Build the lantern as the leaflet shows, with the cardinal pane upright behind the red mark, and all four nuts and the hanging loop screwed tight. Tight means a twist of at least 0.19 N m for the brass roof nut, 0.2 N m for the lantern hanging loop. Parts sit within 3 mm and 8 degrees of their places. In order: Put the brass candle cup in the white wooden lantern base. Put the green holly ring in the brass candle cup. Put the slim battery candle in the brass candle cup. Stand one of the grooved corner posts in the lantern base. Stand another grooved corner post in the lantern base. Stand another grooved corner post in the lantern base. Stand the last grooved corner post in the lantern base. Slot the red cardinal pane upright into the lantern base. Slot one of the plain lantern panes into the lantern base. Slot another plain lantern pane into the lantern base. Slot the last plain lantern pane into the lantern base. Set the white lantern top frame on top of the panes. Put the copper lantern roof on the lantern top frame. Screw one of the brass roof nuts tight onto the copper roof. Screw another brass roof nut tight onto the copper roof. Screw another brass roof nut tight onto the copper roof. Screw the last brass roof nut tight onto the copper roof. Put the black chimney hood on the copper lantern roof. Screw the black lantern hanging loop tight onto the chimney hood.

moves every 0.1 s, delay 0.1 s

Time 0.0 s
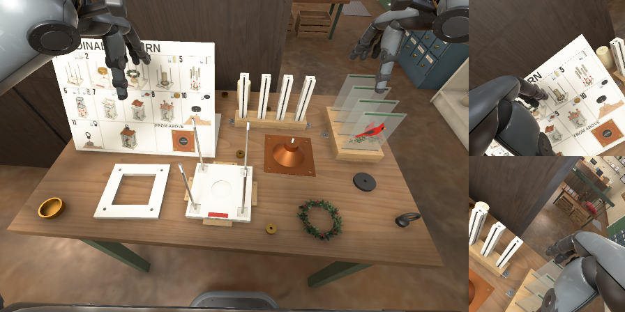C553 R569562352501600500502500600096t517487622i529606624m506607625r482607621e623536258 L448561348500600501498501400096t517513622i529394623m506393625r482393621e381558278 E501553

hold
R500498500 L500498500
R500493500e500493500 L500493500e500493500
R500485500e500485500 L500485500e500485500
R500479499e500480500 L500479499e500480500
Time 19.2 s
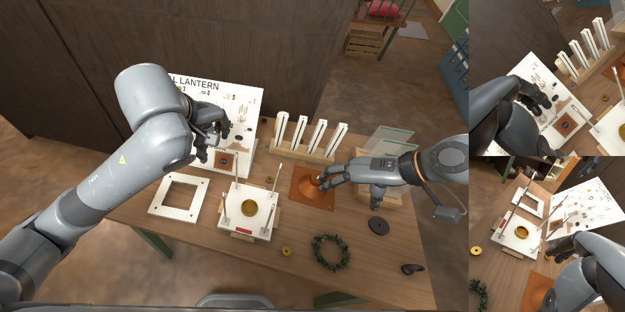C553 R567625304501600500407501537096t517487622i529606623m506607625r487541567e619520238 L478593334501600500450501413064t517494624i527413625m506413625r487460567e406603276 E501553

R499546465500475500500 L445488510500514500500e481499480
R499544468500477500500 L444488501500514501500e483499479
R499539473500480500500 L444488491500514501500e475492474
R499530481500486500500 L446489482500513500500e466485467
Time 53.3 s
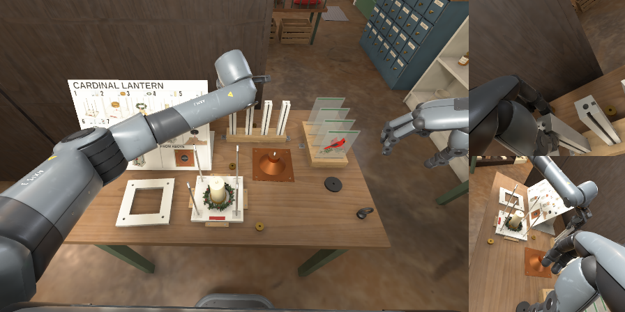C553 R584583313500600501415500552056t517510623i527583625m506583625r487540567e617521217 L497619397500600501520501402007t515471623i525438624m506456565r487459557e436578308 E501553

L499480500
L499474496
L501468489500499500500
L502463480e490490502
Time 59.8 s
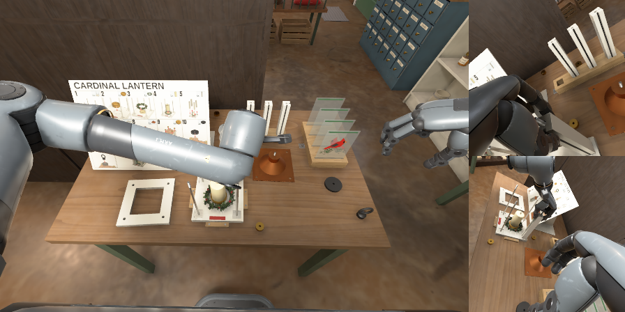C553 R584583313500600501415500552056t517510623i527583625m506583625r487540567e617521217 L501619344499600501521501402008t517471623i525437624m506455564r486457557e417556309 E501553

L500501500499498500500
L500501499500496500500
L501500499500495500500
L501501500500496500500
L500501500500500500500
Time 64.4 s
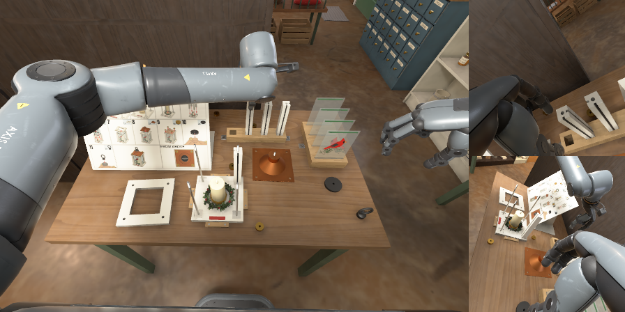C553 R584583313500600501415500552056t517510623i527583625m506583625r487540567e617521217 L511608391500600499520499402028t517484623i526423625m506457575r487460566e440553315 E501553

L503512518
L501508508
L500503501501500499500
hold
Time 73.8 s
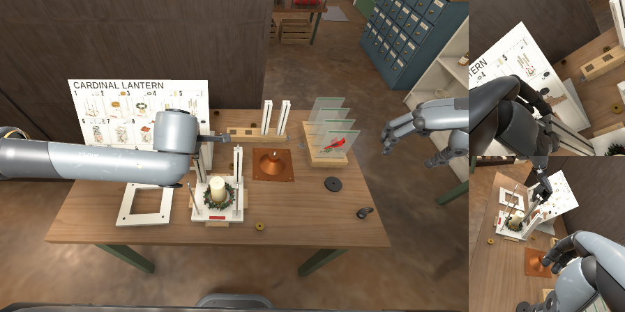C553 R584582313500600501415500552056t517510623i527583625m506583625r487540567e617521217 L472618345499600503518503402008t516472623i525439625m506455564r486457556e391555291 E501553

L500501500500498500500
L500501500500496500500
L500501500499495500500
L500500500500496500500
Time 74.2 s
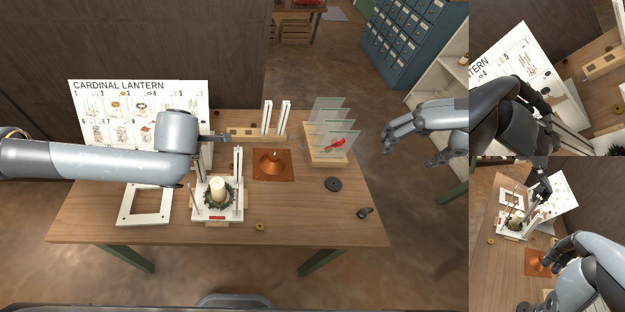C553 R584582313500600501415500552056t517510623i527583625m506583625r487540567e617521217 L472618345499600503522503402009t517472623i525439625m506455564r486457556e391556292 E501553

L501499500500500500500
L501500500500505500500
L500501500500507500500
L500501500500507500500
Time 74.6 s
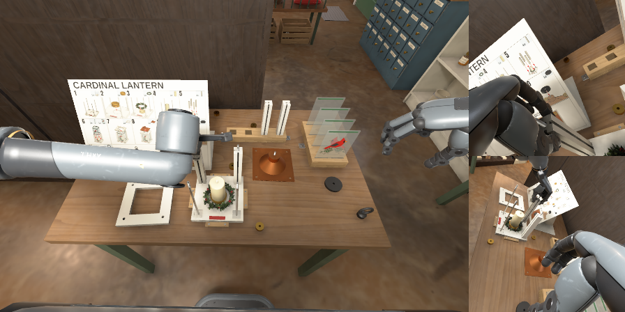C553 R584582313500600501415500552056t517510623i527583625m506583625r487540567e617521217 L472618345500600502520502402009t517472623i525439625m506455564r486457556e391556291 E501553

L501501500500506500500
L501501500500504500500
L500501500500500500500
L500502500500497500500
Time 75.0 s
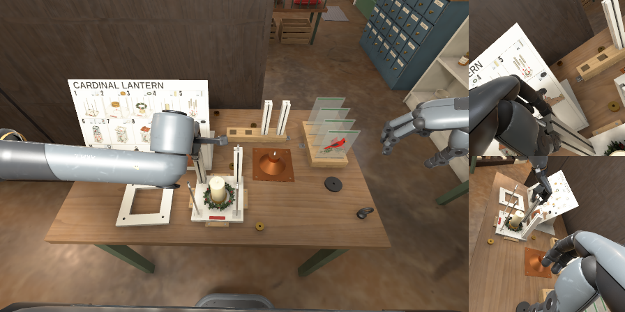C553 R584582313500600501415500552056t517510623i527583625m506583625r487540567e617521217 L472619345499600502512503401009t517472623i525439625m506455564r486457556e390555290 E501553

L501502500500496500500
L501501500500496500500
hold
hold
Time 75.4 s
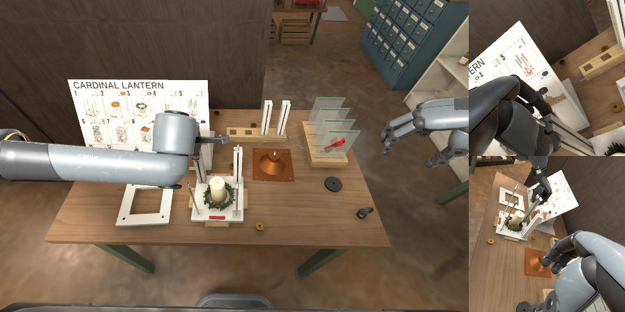C553 R584582313500600501415500552056t517510623i527583625m506583625r487540567e617521217 L472619345499600503518503402009t517472623i525439625m506455564r486457556e391556291 E501553

Lt503486496i499515494
L500500500t501495499i500505498
Lt500501500i500499500
Lt500501500i500499500
Lt500502500i500498500
L500499500t500502500i500498500
Lt501506500i501493500m500500502r500501502
L500497500t501507500i501492500m500501506r500501505
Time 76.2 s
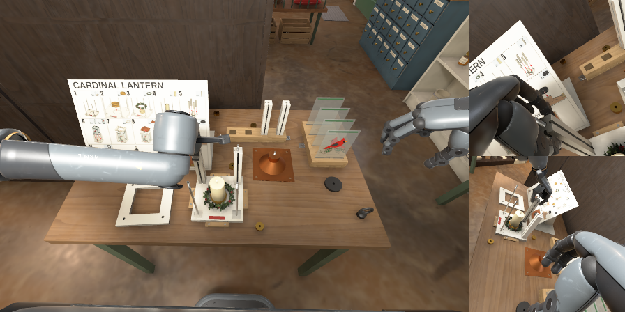C553 R584582313500600501415500552056t517510623i527583625m506583625r487540567e617521217 L472619345499600503518503402015t517476623i525435625m506455564r486457556e390556291 E501553

L500489500t500504500m500500506r500501505
L500481500500499500500m500500506r500501505
L500486499m500500506r500501505
L500495499t500499500r500501505
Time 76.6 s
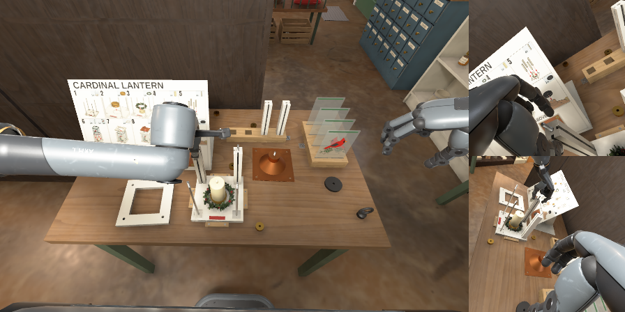C553 R584582313500600501415500552056t517510623i527583625m506583625r487540567e617521217 L472613345500600503519503402022t517480623i526428625m506456573r487459564e390554291 E501553

hold
hold
Lm500500501
hold
L500493500t500505500i501495500
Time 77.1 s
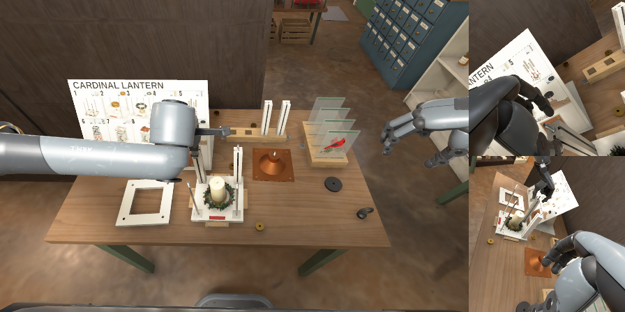C553 R584582313500600501415500552056t517510623i527583625m506583625r487540567e617521217 L472613345499600502519503402021t517480623i526428625m506456575r487459566e390554291 E501553

L501481501
L507471507e505484507
L518466517
L530474527
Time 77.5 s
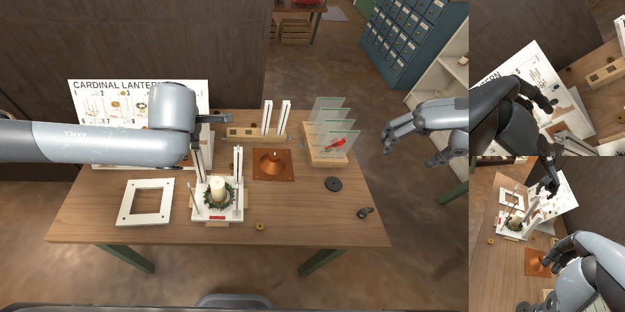C553 R584582313500600501415500552056t517510623i527583625m506583625r487540567e617522217 L476602348500600503519503402028t517484623i526423625m506456575r487459566e393548294 E501553

L539490536499500500500
L544503541
L544508541
L543510540e548505523
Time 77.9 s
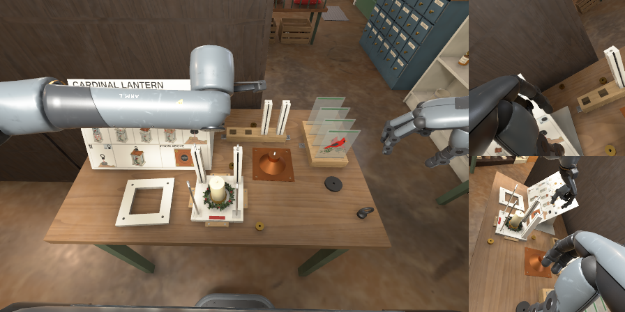C553 R584582313500600501415500552056t517510623i527583625m506583625r487540567e617521217 L493601364499600501519501402028t517484623i526423625m506456575r487459566e412551307 E501553

L543510540
L544510541500500499500
L544511541
L542511540
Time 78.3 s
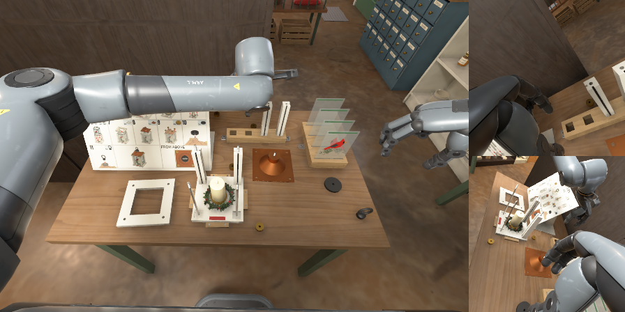C553 R584583313500600501415500552056t517510623i527583625m506583625r487540567e617521217 L515607384500600499519499402028t517484623i526423625m506456575r487459566e436554314 E501553

L539511536
L531511529
L520511519
L510508511
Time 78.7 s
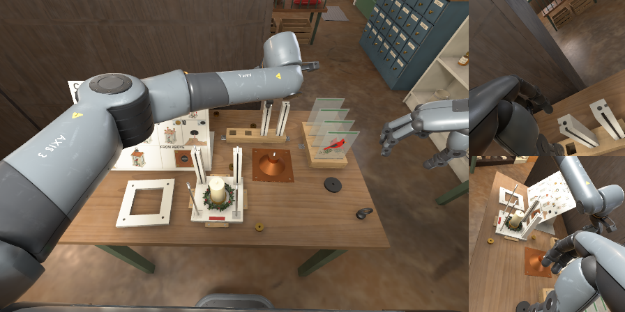C553 R584584313500600501415500552056t517510623i527583625m506583625r487540567e616521217 L526611394500600499519499402028t517484623i526423625m506456575r487459566e458557313 E501553

hold
L499502502
hold
hold
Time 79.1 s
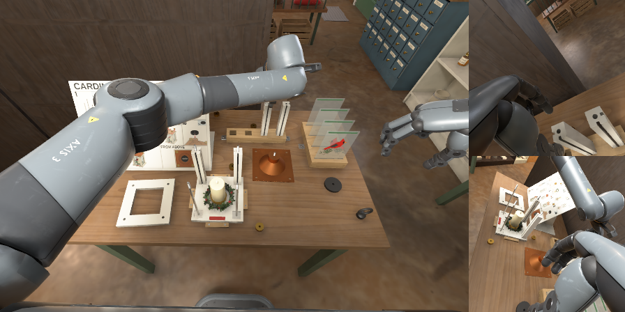C553 R584583313500600501415500552056t517510623i527583625m506583625r487540567e617521217 L527612396500600500519500402028t517484623i526423625m506456575r487459566e461558313 E501553

L500506500t500495500i500505500
L500513500
L500516500t500495500i500505500
L499515500t500496500i500505500e502504500
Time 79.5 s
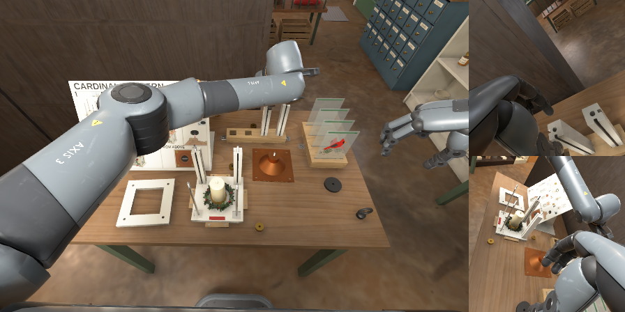C553 R584583313500600501415500552056t517510623i527583625m506583625r487540567e617521217 L527616396500600500519500402022t517480623i526428625m506456575r487459566e461560312 E501553

L499514500t500496500i500505500
L500511500i500505500
L500506500t500497500i500505500
L500503499t500496500i500505500
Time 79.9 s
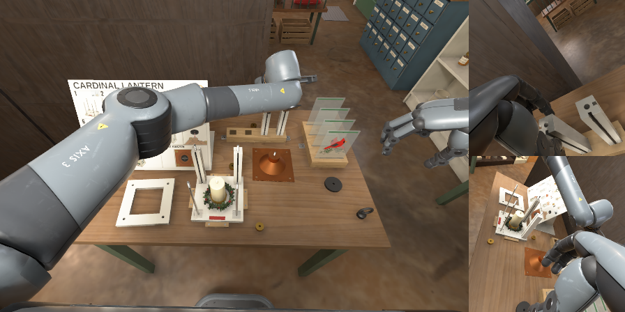C553 R584583313500600501415500552056t517510623i527583625m506583625r487540567e617521217 L527621396500600500519500402014t517476623i525434625m506456575r487459566e462561312 E501553

L500501499500499500500i500505500
L500500500t500496500i500505500
L500499500t500499500i500501500
Lt500494499i499507498m500500499
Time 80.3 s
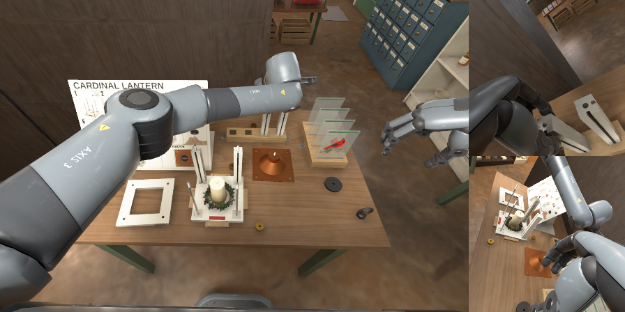C553 R584583313500600501415500552056t517510623i527583625m506583625r487540567e617521217 L527621396500600500520500402011t517474624i525437625m506456575r487459566e462561312 E501553

Lt501486497i499514495m500500497r500500497
Lt502481494i498519492
Lt503481494m500500497
Lt504480494i499519492m500500497r500500497
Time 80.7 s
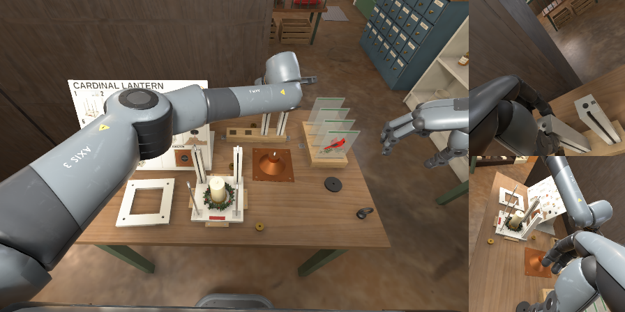C553 R584583313500600501415500552056t517510623i527583625m506583625r487540567e617521217 L527621396500600500520500402008t515472623i525439624m506456572r487459563e462561312 E501553

Lm500500497
Lm500500497r500500497
Lm500500497r500500497
hold
Lm500500497r500499497
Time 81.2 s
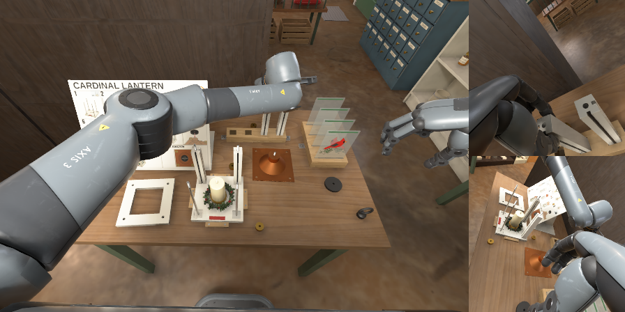C553 R584583313500600501415500552056t517510623i527583625m506583625r487540567e617521217 L527621396500600500520500402008t515472623i525439624m506456568r487459560e462561312 E501553

L499499500
Lt505480494m500500497
Lm500499498r500499499
hold
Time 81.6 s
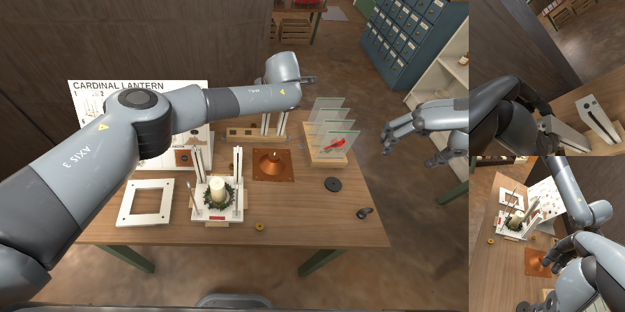C553 R584583313500600501415500552056t517510623i527583625m506583625r487540567e617521217 L527621396500600500520500402008t515472623i525439624m506456564r487458557e462561312 E501553

hold
L500495500
L500489500
L500483499
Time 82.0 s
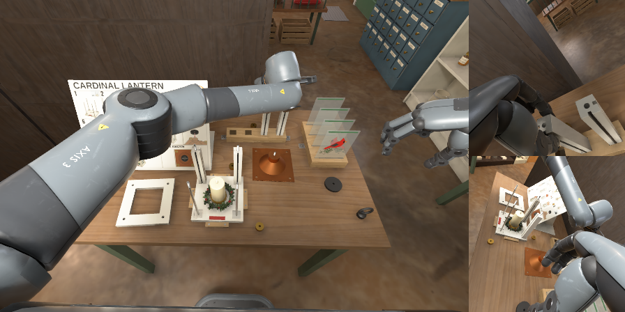C553 R584583313500600501415500552056t517510623i527583625m506583625r487540567e617521217 L527619396500600500520500402009t515472623i525439624m506455564r486458557e462560312 E501553

L499478498500501500500
L497472491500505500500
L494468481500510500500e463484507
L489465470500516500500e450482506
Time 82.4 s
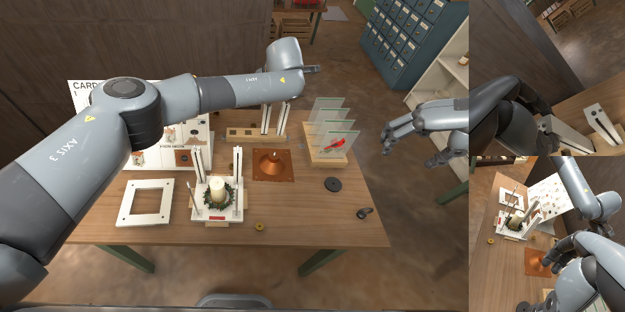C553 R584583313500600501415500552056t517510623i527583625m506583625r487540567e616521217 L526609393500600501514501401009t516472623i525439624m506455564r486458557e452555314 E501553

L486463461500521500500e445481503
L485462456500524500500e445481498
L486462455499525500500
L486463454499525500500
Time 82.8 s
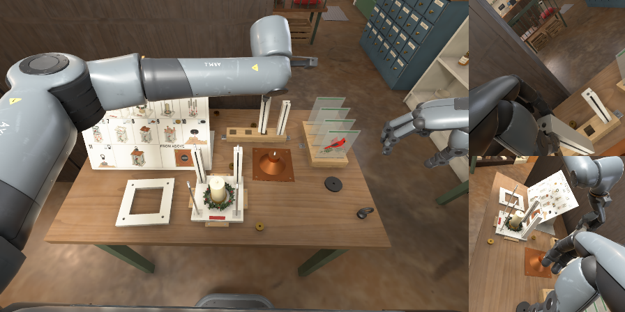C553 R584583313500600501415500552056t517510623i527583625m506583625r487540567e617521217 L520591374501600502478502402009t516472623i525439624m506455564r486458557e429547314 E501553

L486465454499525501500
L485467453499526501500
L484470450498527501500e462485482
L483475448498528501500e464487480
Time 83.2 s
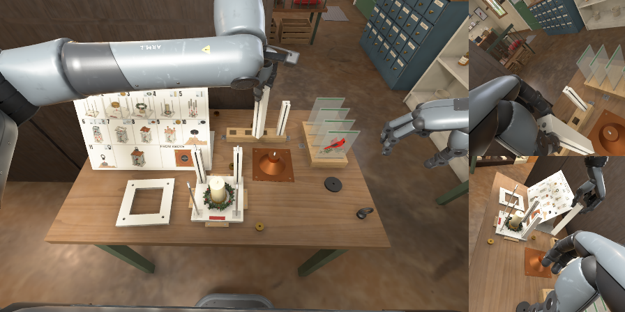C553 R584583313500600501415500552056t517510623i527583625m506583625r487540567e617522217 L514578356500600503448502415009t516472623i525439624m506455564r486458557e411541307 E501553

L484478447499529501500t506480494m500500499e465488478
L484481446499530500500
L483484446499530501500
L484487450499527501500
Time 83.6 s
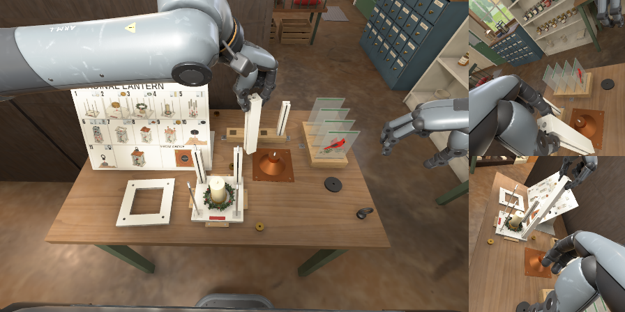C553 R584583313500600501415500552056t517510623i527583625m506583625r487540567e617521217 L507569333500600503417502445009t517472623i525439624m506455563r486458557e397537297 E501553

L486490456498524501500
L490496467498519501500
L494502479499512500500
L498504490499506500500
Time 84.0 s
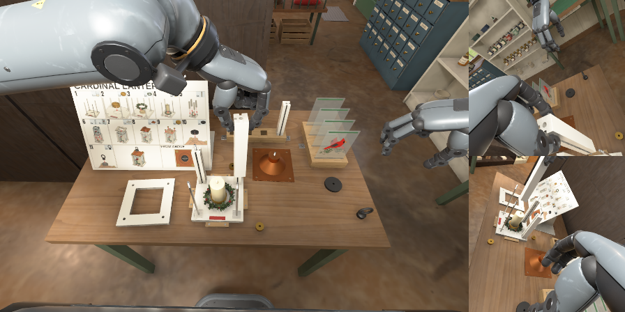C553 R584583313500600501415500552056t517510623i527583625m506583625r487540567e617521217 L502566317500600504404500474009t517472623i525439624m506455563r486458557e391537291 E501553

L500504497
L500504500
L500504500499500500500
hold
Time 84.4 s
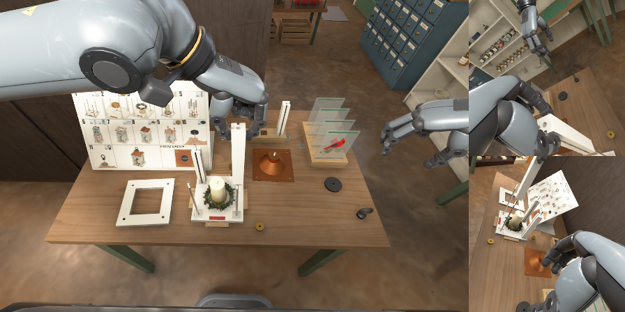C553 R584583313500600501415500552056t517510623i527583625m506583625r487540567e617521217 L501569315500600502403500477009t517472623i525439624m506455563r486458557e391538291 E501553

hold
hold
L500501501
L499502501500502500500
L499503500
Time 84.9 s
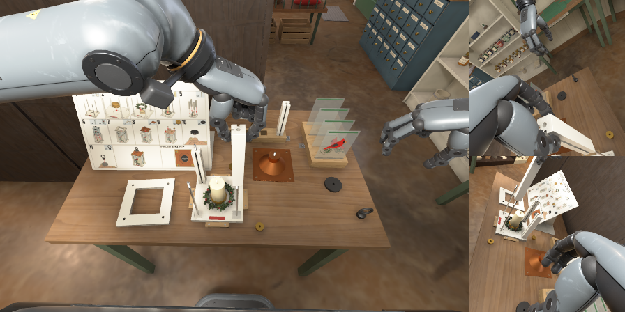C553 R584583313500600501415500552056t517510623i527583625m506583625r487540567e617521217 L501569315500600502403500477009t517472623i525439624m506455563r486458557e391538291 E501553

L499504500
L500506500
L500506500
L500505500
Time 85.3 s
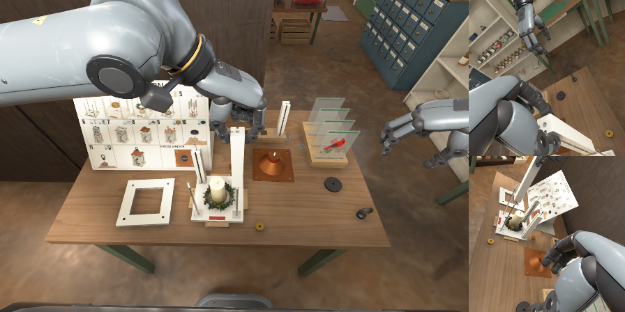C553 R584583313500600501415500552056t517510623i527583625m506583625r487540567e617521217 L501572315500600502402500479009t517472623i525439624m506455563r486458557e391539291 E501553

L500505500
L500505500
hold
L500501499
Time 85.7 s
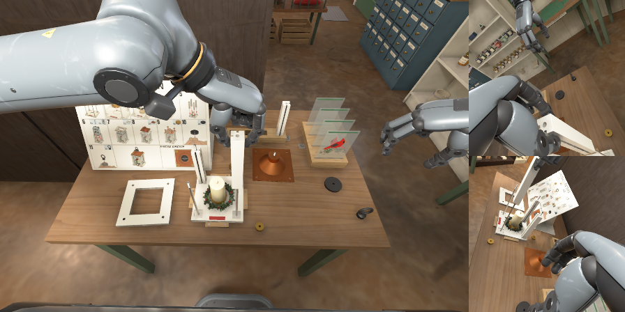C553 R584583313500600501415500552056t517510623i527583625m506583625r487540567e617521217 L501573315500600502402500478009t517472623i525439624m506455563r486458557e390540291 E501553

hold
hold
L502502498
L503505497
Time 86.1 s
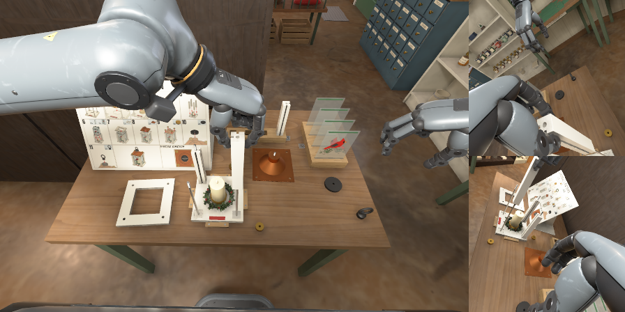C553 R584583313500600501415500552056t517510623i527583625m506583625r487540567e617521217 L501574315500600502402500478009t517472623i525439624m506455563r486458557e391540291 E501553

L502508497
L501511498
L500515500
L499520501e501524502
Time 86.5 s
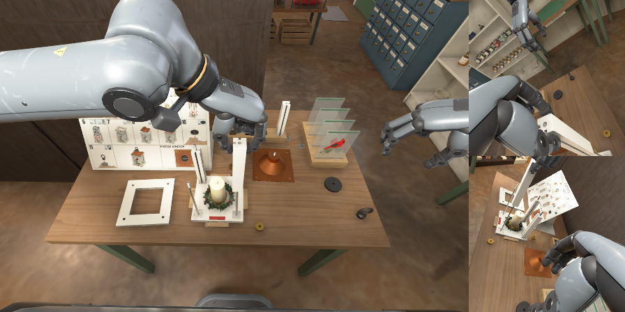C553 R584583313500600501415500552056t517510623i527583625m506583625r487540567e617521217 L502579314499600502402500479009t517472623i525439624m506455563r486458557e391542291 E501553

L498526502501500500500e502551502
L498533503e504560499
L498538502500500500500e503548494
L499541501
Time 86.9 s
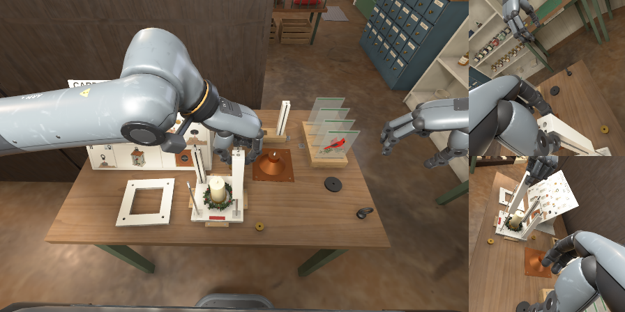C553 R584583313500600501415500552056t517510623i527583625m506583625r487540567e617521217 L501590315499600502402500478009t517472623i525439624m506455563r486458557e392564291 E501553

L500542500
L500542499
L500539499
L500535500
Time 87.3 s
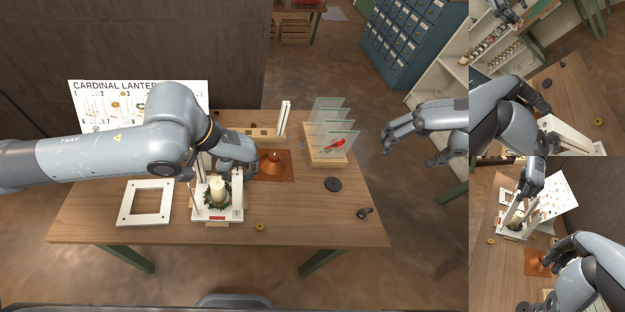C553 R584583313500600501415500552056t517510623i527583625m506583625r487540567e617521217 L501609316499600502402499478009t517472623i525439624m506455563r486458557e391573287 E501553

L500526500
L499517499
L500508499
L500503500
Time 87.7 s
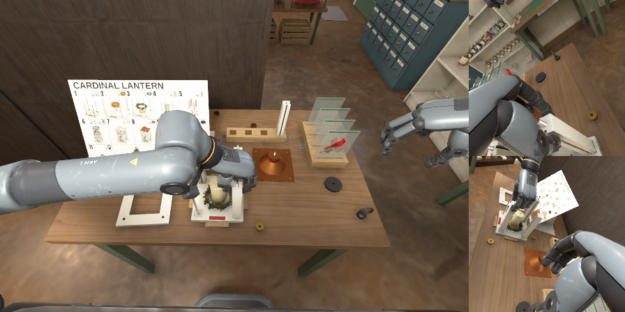C553 R584583313500600501415500552056t517510623i527583625m506583625r487540567e617521217 L501619315499600502402500479009t517472623i525439624m506455563r486458557e392577285 E501553

hold
hold
hold
L499501500500498500500
L499501500500496500500
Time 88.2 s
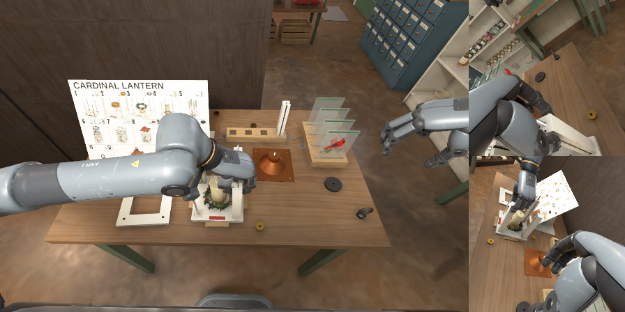C553 R584583313500600501415500552056t517510623i527583625m506583625r487540567e617521217 L501619316499600503403500478009t517472623i525439624m506455563r486458557e391577285 E501553

L499500500500495500500
L500501500500496500500
L500501500500500500500
L500500500500505500500
